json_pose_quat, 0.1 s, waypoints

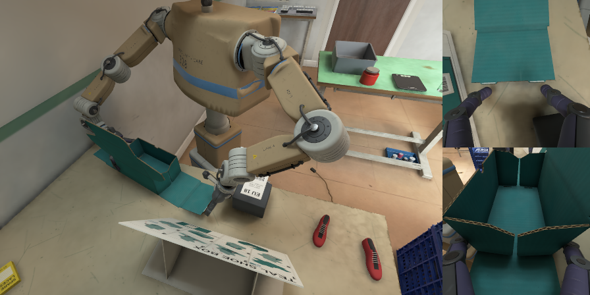R 412 -126 43, -24 77 -59, 96 29 0, 126, tips 0 -80 143, 0 77 144. L 281 306 32, 10 -30 -95, -96 -28 -1, 79, tips 0 48 146, 0 -48 146. Base. Camera 527 646 735, -46 -54 -70, -74 67 -3
{"right": {"position": [0.412, -0.126, 0.043], "rotation": [0.365, -0.530, -0.716, -0.270], "gripper": 0.126, "thumb": [0.000, -0.080, 0.143], "index": [0.000, 0.077, 0.144]}, "left": {"position": [0.281, 0.306, 0.032], "rotation": [0.090, 0.789, -0.594, 0.131], "gripper": 0.079, "thumb": [0.000, 0.048, 0.146], "index": [0.000, -0.048, 0.146]}, "base": [0.000, 0.000, 0.000]}

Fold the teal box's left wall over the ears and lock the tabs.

{"right": {"position": [0.411, -0.126, 0.042], "rotation": [0.366, -0.527, -0.718, -0.270], "thumb": [0.000, -0.068, 0.147], "index": [0.000, 0.059, 0.151]}, "left": {"position": [0.293, 0.261, 0.019], "rotation": [0.161, 0.784, -0.534, 0.271]}}
